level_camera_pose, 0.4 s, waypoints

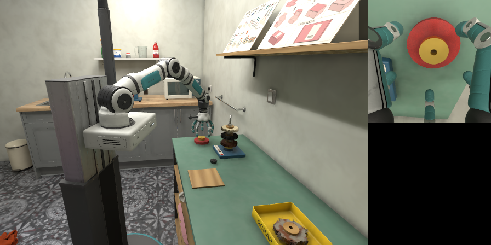R 134 505 1370, 0 100 -1, 62 0 78, 122, tips 0 -69 147, 65 -21 147, 40 56 147, -41 56 147, -65 -21 147. Base. Camera 1413, 0 30 95, 100 0 0
R533626592500600499562500578122t500500500i500500500m500500500r500500500l500500500 B500500500

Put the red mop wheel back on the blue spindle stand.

R532630594500600500561500579122
